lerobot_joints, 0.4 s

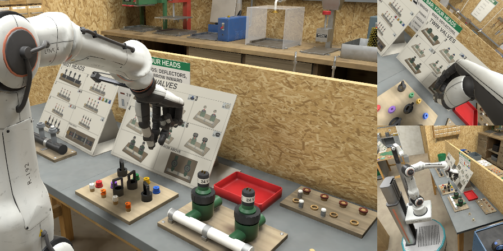R joints -33 -7 115 -18 38 4, 516 301 151, 2 4 -100, 91 41 4, 14, tips 21 49 177, 33 84 178, 9 84 178, -14 57 93, -31 55 85. Torso joints 352. Base. Camera -71 -568 581, 59 72 -35, 77 -63 0
{"j1.pos": -32.7, "j2.pos": -6.6, "j3.pos": 114.9, "j4.pos": -17.5, "j5.pos": 38.2, "j6.pos": 4.1, "grip.pos": 10, "thumb_x.pos": 21.1, "thumb_y.pos": 48.9, "thumb_z.pos": 176.8, "index_x.pos": 33.4, "index_y.pos": 84.3, "index_z.pos": 178.4, "middle_x.pos": 9.0, "middle_y.pos": 83.9, "middle_z.pos": 177.9, "ring_x.pos": -13.8, "ring_y.pos": 57.1, "ring_z.pos": 93.5, "little_x.pos": -30.6, "little_y.pos": 55.1, "little_z.pos": 84.6, "t1.pos": 351.8, "forward.pos": 0.0, "left.pos": 0.0, "turn_left.pos": 0.0}

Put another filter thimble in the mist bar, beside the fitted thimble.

{"j1.pos": -20.7, "j2.pos": -5.7, "j3.pos": 114.4, "j4.pos": -12.9, "j5.pos": 38.2, "j6.pos": -4.0, "grip.pos": 10, "thumb_x.pos": 20.9, "thumb_y.pos": 49.0, "thumb_z.pos": 176.8, "index_x.pos": 33.3, "index_y.pos": 84.1, "index_z.pos": 178.4, "middle_x.pos": 9.0, "middle_y.pos": 84.2, "middle_z.pos": 178.0, "ring_x.pos": -13.9, "ring_y.pos": 57.1, "ring_z.pos": 93.6, "little_x.pos": -29.9, "little_y.pos": 55.9, "little_z.pos": 83.9, "t1.pos": 351.8, "forward.pos": 0.0, "left.pos": 0.0, "turn_left.pos": 0.0}
